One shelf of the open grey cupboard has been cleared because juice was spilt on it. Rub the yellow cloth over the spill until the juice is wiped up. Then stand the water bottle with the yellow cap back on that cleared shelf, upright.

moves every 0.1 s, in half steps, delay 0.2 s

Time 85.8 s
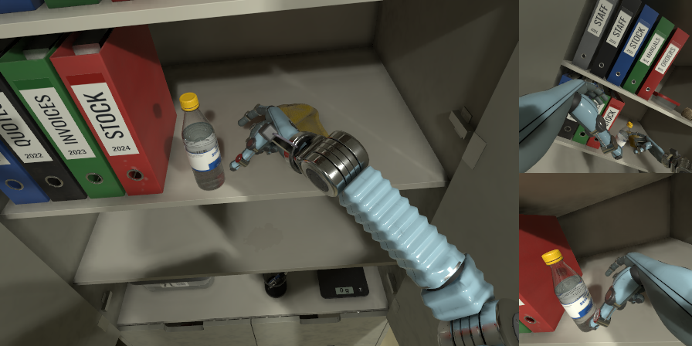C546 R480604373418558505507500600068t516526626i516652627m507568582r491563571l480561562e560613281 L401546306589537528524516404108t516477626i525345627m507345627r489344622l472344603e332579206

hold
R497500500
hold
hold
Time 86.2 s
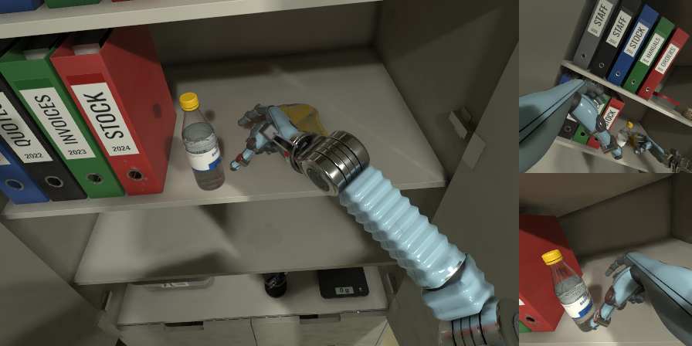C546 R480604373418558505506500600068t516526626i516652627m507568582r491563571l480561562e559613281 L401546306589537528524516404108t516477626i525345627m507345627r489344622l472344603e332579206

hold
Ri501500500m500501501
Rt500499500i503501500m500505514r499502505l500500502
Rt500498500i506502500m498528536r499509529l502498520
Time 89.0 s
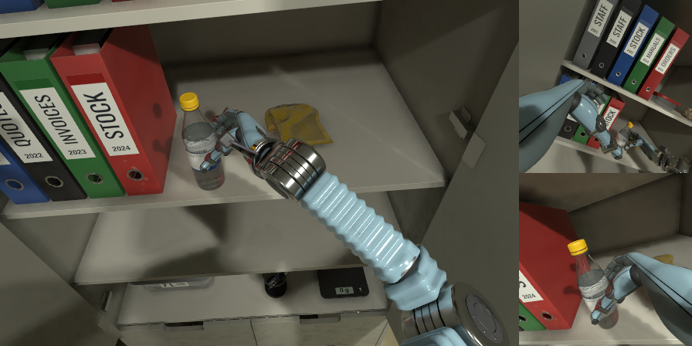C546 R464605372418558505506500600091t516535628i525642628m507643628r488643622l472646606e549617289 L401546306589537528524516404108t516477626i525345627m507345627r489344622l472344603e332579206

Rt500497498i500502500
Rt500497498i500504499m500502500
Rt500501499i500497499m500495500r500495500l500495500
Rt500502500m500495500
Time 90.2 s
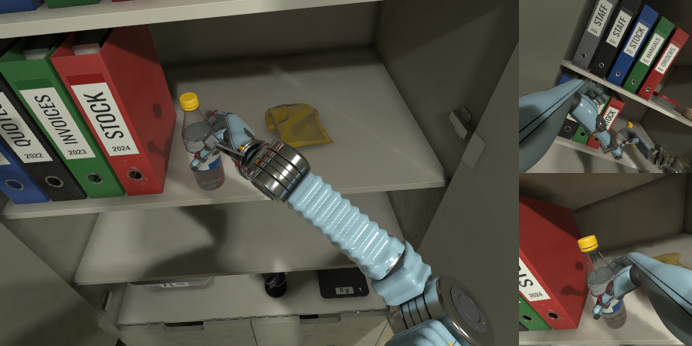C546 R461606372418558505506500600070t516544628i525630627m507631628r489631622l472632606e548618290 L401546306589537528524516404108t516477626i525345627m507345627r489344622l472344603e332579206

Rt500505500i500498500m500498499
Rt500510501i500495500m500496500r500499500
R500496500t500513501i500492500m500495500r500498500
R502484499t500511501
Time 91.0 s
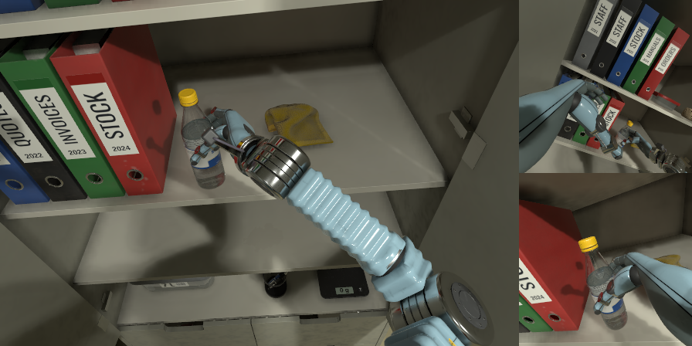C546 R461600371418558505507500600059t515551629i524627628m507628627r489625622l472626606e548615292 L401546306589537528524515404108t516477626i525345627m507345627r489344622l472344603e332579206

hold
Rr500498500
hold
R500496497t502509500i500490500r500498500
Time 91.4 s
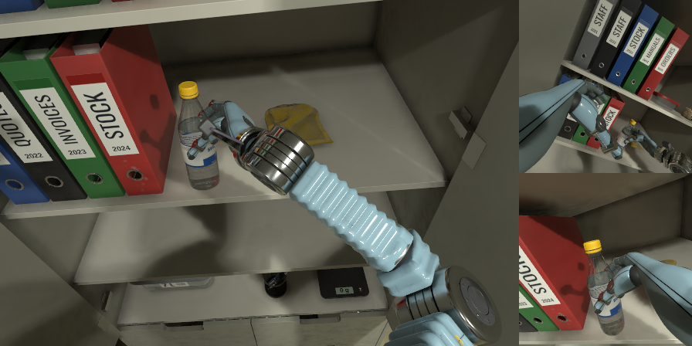C546 R462597369418558505507500600058t515552629i524626628m506626627r489623622l472625606e549613292 L401546306589537528524516404108t516477626i525345627m507345627r489344622l472344603e332579206

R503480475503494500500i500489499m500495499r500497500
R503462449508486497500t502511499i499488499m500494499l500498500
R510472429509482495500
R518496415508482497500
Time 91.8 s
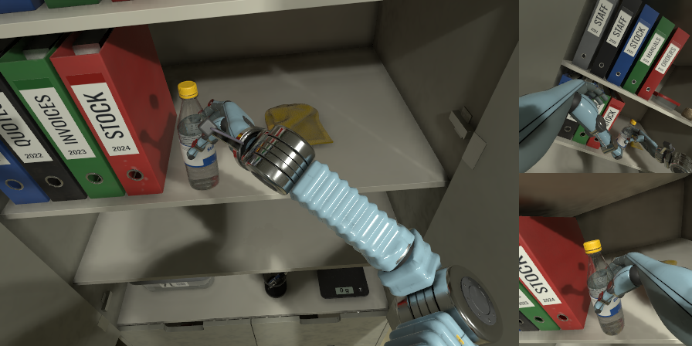C546 R462594364419558503502497600057t516553629i525626628m506626627r489621622l472625606e552611290 L401547306589537528524515404108t516477626i525345627m507345627r489344622l472344603e332579206

R521524413508482497500
R520548416508484497500
R518572432
R514588453502500499500e520550418
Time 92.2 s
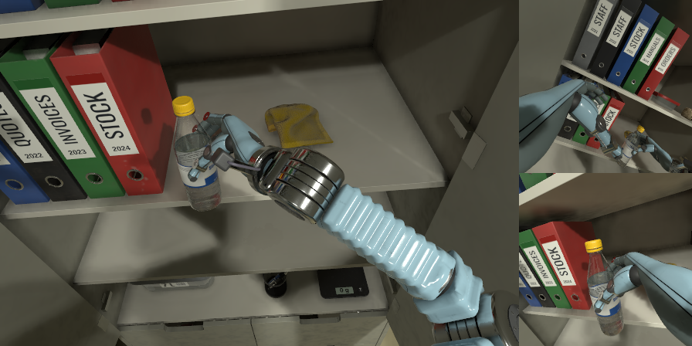C546 R466598345421561497489491599057t516553628i524626628m506626627r489621622l472623606e562615276 L401546306589537528524515404108t516477626i525345627m507345627r489344622l472344603e332579206

R508600471500504500500e505556425
R505604481498506501500
R508604484497506500500
R508604484499506498500
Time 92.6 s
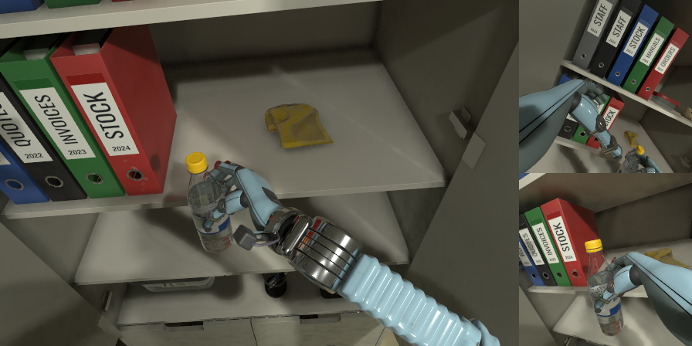C546 R468620338420561499491490599057t516553628i524626628m506626627r489621622l472623606e563628259 L401546306589537528524515404108t516477626i525345627m507345627r489344622l472344603e332579206

R506604482500506500500
R506602482500508500500
R508602484499508498500
R506602485499506498500
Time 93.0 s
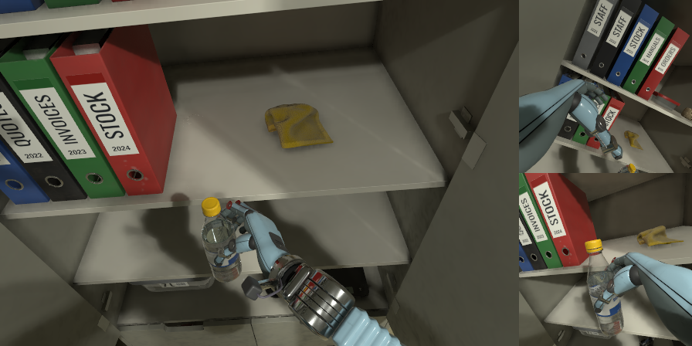C546 R469643334421561503497490599057t516553628i524626628m506626627r489621622l472623606e558639242 L401546306589537528524515404108t516477626i525345627m507345627r489344622l472344603e332579206

R507602492500506500500
R507600505500508500500
R503586530500512500500
R500566558499516498500
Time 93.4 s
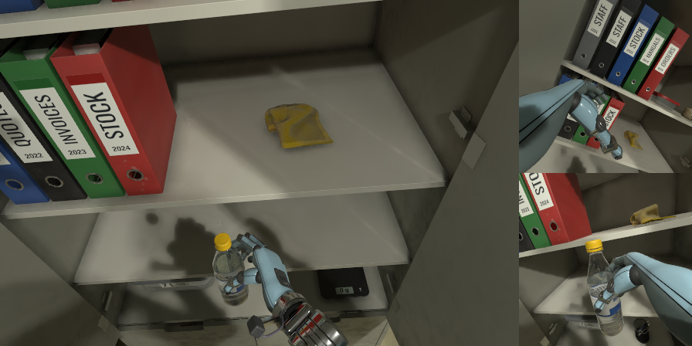C546 R471666333421561507502490600057t516553628i524626628m506626627r489621622l472623606e551646232 L401546306589537528524516404108t516477626i525345627m507345627r489344622l472344603e332579206

R496538582499516498500e444534549
R494514599500516500500e446526567
R494502606500516500500
R496500605500516500500
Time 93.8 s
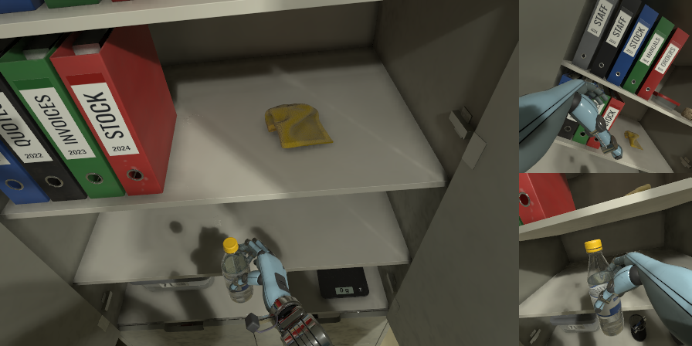C546 R470676347422561515511491599057t516553628i524626628m506626627r488621622l472623606e539653241 L401546306589537528524516404108t516477626i525345627m507345627r489344622l472344603e332579206

R494498603500516500500
R493496602500516500500
R495500588500514500500
R498506565502510499500
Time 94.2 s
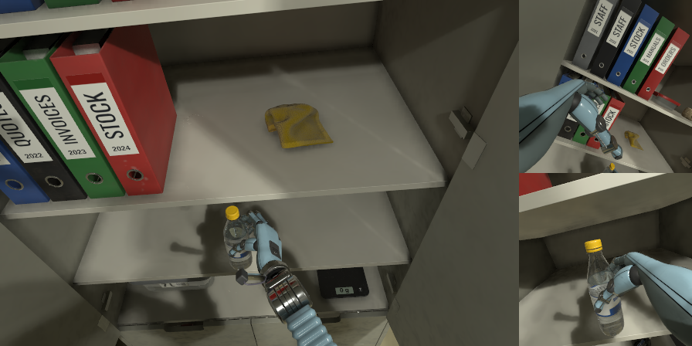C546 R469678371424561523522491597057t516553628i524626628m506626627r488621622l472623606e526655257 L401546306588537528524516404108t516477626i525345627m507345627r489344622l472344603e332579206

R501512537502506499500
R502516516
R502520506500502500500
R501522502
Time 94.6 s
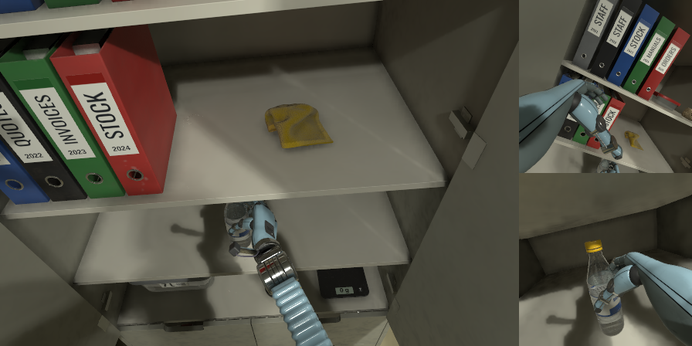C546 R468681383426561527527491596057t516553628i524626628m506626627r488621622l472623606e520654264 L401547306589537528524515404108t516477626i525345627m507345627r489344622l472344603e332579206

R500512500
hold
R504510499
hold
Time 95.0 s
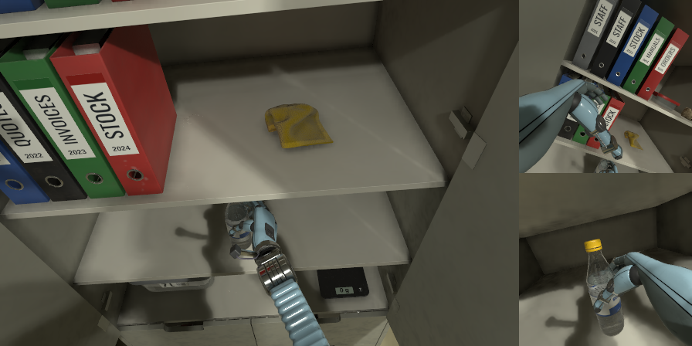C546 R468684383425560528528490596056t517553628i524626628m507626627r489621622l472623606e518655265 L400546306589537528524516404108t516477626i525345627m507345627r489344622l472344603e332579206

R503512500t500508500i500490499m500496500
R503512500t500503500i500496500m500498500r500499500
Rt500499500i500501500m500501500r500501500l500501500
Rt499497500i499503500m500503500r500503500l500503500
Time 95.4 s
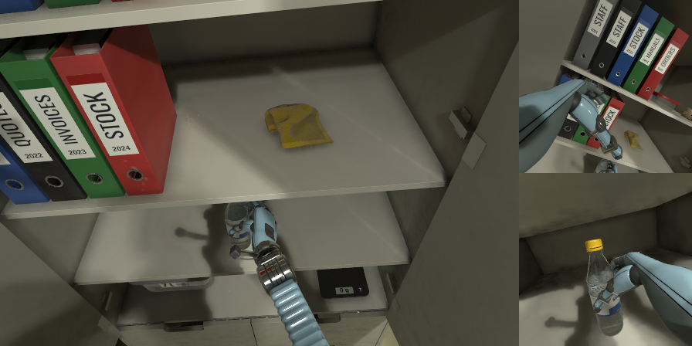C546 R468684384425560528528490596057t518553628i525627628m507626627r489621622l472623606e518655265 L401546306589537528524516404108t516477626i525345627m507345627r489344622l472344603e332579206

Rt499496500i499504500m500504500r500506500l500506500
Rt499485499i499514500m500515500r500521500l500521500
Rt499482498i500516499l501516501
Rt499486498i500509500
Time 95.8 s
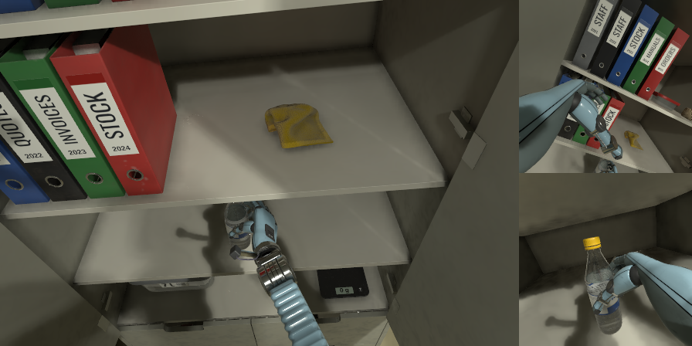C546 R468685384426561528528491596073t517545628i524635628m507634628r488631623l472634607e518655265 L401546306589537528524516404108t516477626i525345627m507345627r489344622l472344603e332579206

Rt499496499i500501500l500503499
Rt500502500i500498500r500501500l500503499
hold
hold
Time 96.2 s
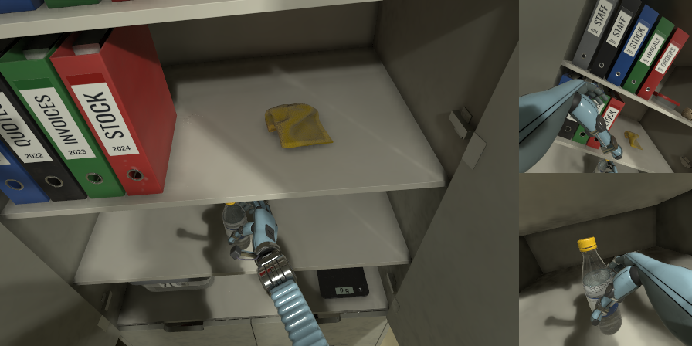C546 R468685384426561527528491596093t516533626i524643628m507643627r488643622l472645606e518655265 L401546306589537528524516404108t516477626i525345627m507345627r489344622l472344603e332579206

R503498498t500498501i500505500m500505500r500506500l500505500
R521494491t500490500i500512500m500513500r500513500l500510497
R542490480t500490500l499509496
R559488462t500491499l500502499
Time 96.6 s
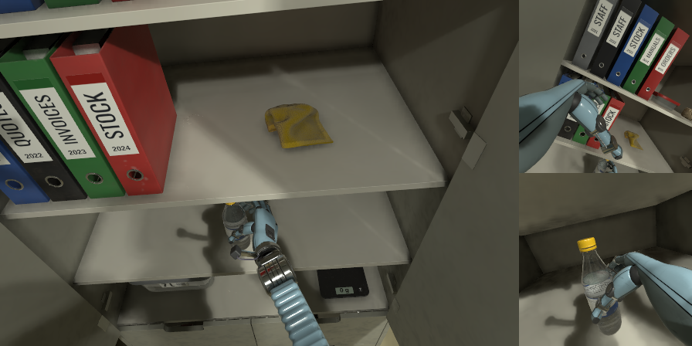C546 R469685383426561527528491596096t516534627i524646628m507646627r488647623l472650606e520655264 L401546306589537528524516404108t516477626i525345627m507345627r489344622l472344603e332579206

R566486448l501500500
R569484439e573490441
R568482431e575484434
R570484427e571478429
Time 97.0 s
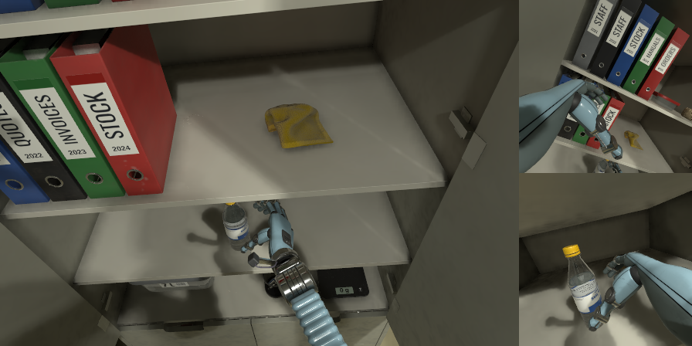C546 R482682374426561528528491596108t516524627i524655628m507655627r488656622l472656603e534654253 L401546306589537528524516404108t516477626i525345627m507345627r489344622l472344603e332579206

R570484427l499500500e570470430
R560484438e560468440
R547488453e546472454
R526494475e526482475
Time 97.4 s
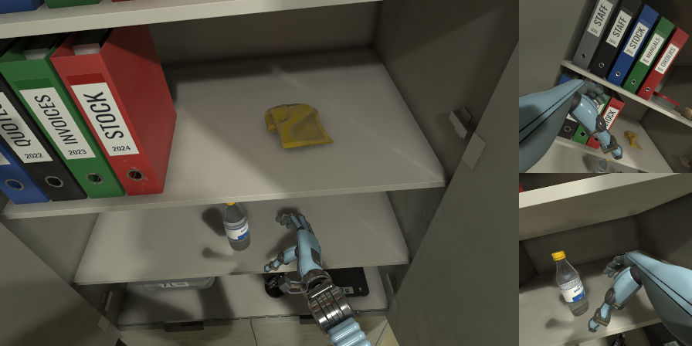C546 R497678358426561528528491595108t516523626i524655628m507656627r488656622l472656603e548648238 L401546306589537528524516404108t516477626i525345627m507345627r489344622l472344603e332579206

Re509492493
R500500500
hold
hold
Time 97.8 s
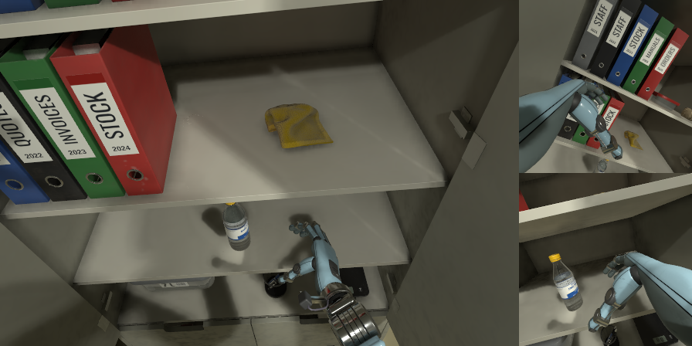C546 R502677353426561527528491596108t516523626i524655628m507656627r488656622l472656603e551646234 L401546306589537528524516404108t516477626i525345627m507345627r489344622l472344603e332579206

hold
R500500500
hold
hold
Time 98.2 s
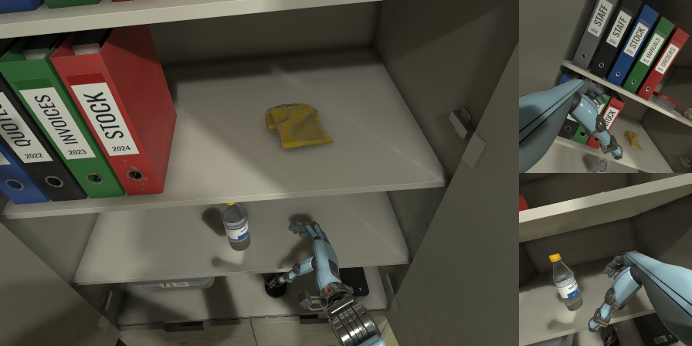C546 R502677353426561527528491596108t516523626i524655628m507656627r488656622l472656603e551646234 L401546306589537528524516404108t516477626i525345627m507345627r489344622l472344603e332579206

hold
hold
hold
hold
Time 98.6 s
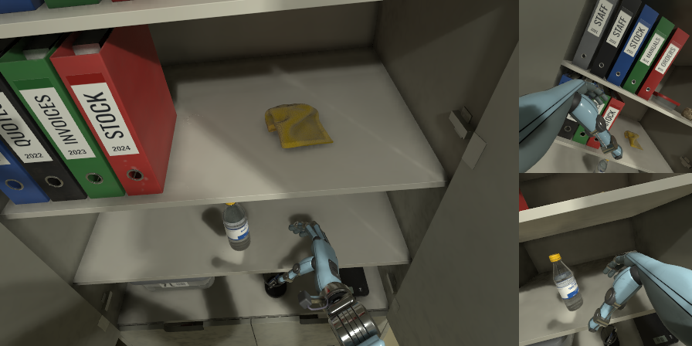C546 R502677353426561527528491596108t516523626i524655628m507656627r488656622l472656603e551646234 L401546306589537528524516404108t516477626i525345627m507345627r489344622l472344603e332579206

hold
hold
hold
hold
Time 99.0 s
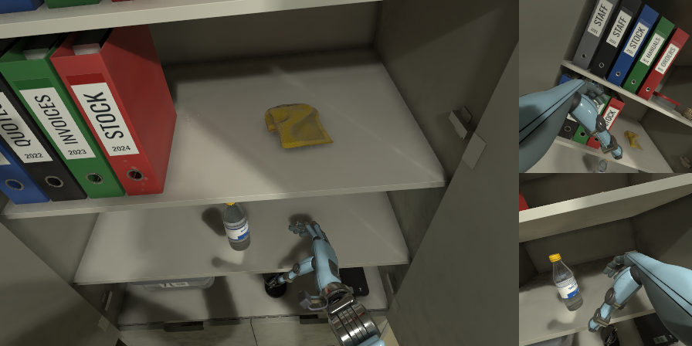C546 R502677353426561527528491596108t516523626i524655628m507656627r488656622l472656603e551646234 L401546306589537528524516404108t516477626i525345627m507345627r489344622l472344603e332579206

hold
hold
hold
hold
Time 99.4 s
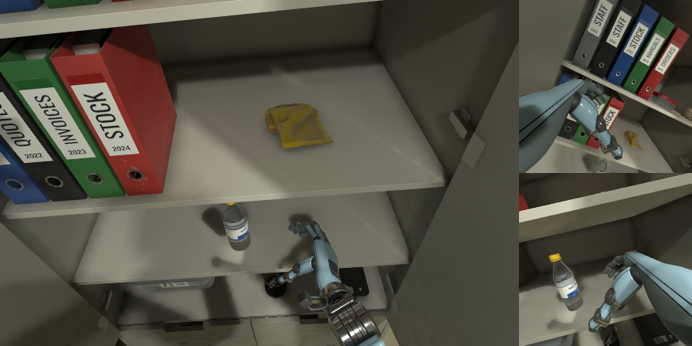C546 R502677353426561527528491596108t516523626i524655628m507656627r488656622l472656603e551646234 L401546306589537528524516404108t516477626i525345627m507345627r489344622l472344603e332579206

done
